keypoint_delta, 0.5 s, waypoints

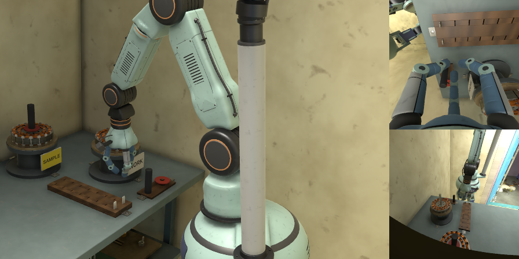R -171 695 1393, 4 100 7, -45 -4 89, 19, tips 0 -18 147, 15 9 146, -15 8 146. Base. Camera 806, 3 37 93, 100 -7 0

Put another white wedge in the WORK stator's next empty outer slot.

R519568473494500481487503488t500500500i500500500m500500500
